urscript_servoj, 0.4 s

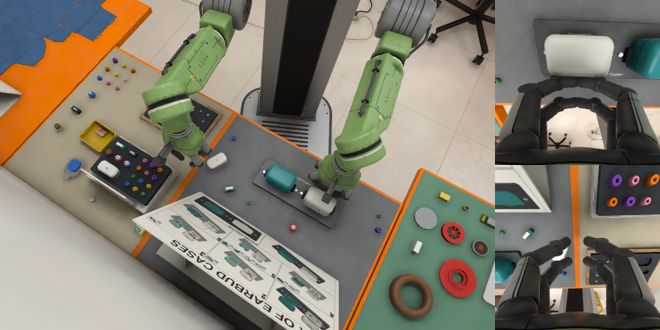R joints 13 -25 69 62 130 134 -128, 445 -281 88, 0 0 -100, -43 -90 0, 18, tips 18 -17 146, 18 17 146, -18 16 147, -18 -17 147. L joints -16 -21 75 37 37 -112 118, 470 82 37, 0 0 -100, -42 -91 0, 0, tips 18 5 130, 18 -5 130, -18 -5 130, -18 5 130. Torso joints 777. Base. Camera 741 -102 853, -35 -4 -94, -11 99 0
servoj([0.2241, -0.4435, 1.2016, 1.0897, 2.2709, 2.3445, -2.2260]) # right
rq_move(219) # right
set_thumb([0.018, -0.017, 0.146]) # right
set_index([0.018, 0.017, 0.146]) # right
set_middle([-0.018, 0.016, 0.147]) # right
set_ring([-0.018, -0.017, 0.147]) # right
servoj([-0.2863, -0.3623, 1.3140, 0.6520, 0.6382, -1.9506, 2.0582]) # left
rq_move(255) # left
set_thumb([0.018, 0.005, 0.130]) # left
set_index([0.018, -0.005, 0.130]) # left
set_middle([-0.018, -0.005, 0.130]) # left
set_ring([-0.018, 0.005, 0.130]) # left
set_torso([0.777])
set_base([0.000, 0.000, 0.0000])

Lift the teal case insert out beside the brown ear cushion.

servoj([0.2248, -0.4411, 1.1857, 1.0944, 2.2828, 2.3274, -2.2150]) # right
rq_move(221) # right
set_thumb([0.018, -0.016, 0.147]) # right
servoj([-0.3494, -0.4397, 1.4054, 0.6679, 0.6649, -2.0112, 2.1439]) # left
set_thumb([0.018, -0.008, 0.120]) # left
set_index([0.018, 0.016, 0.114]) # left
set_middle([-0.018, 0.016, 0.114]) # left
set_ring([-0.018, -0.016, 0.115]) # left
set_torso([0.782])
